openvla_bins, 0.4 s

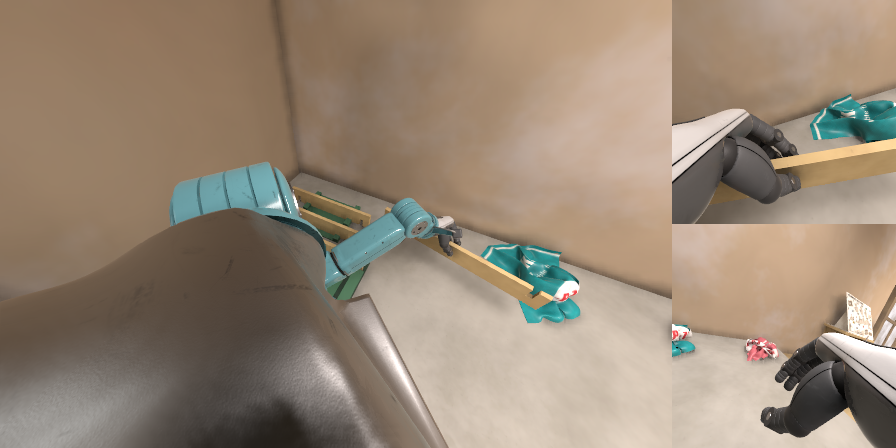R 505 433 217, 22 18 96, 89 -44 -12, 34, tips 15 22 124, 21 71 125, 4 71 125. L 322 68 625, 49 77 41, -51 64 -58, 6, tips 13 -34 124, 28 -52 124, 4 -58 125. Base. Head 69 48. Camera 607, 0 -67 -74

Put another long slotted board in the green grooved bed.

128 128 128 128 128 128 90 128 128 128 128 128 128 128 128 128 128 119 118 128 128 128 0 129 128 128 128 127 129 128 130 127 128 128 128 128 128
